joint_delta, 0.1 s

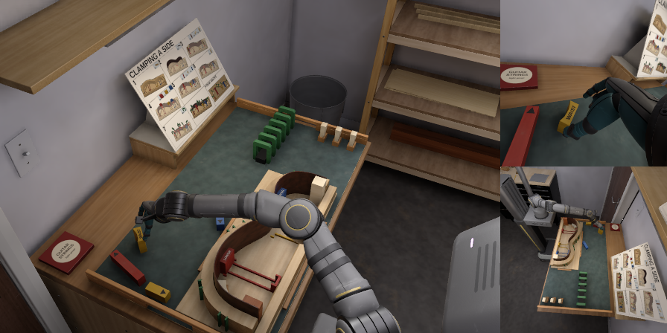R joints 44 71 63 65 -91 39 83, 705 -119 104, 29 31 -91, 72 -69 0, 45, tips 13 0 105, 12 79 106, 5 36 62. Torso joints 590. Base. Camera 90 465 1105, 31 -65 -69, -90 -44 1

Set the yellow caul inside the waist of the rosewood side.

R473535513434522500429501t500499500i501500500m500500499 B500500500
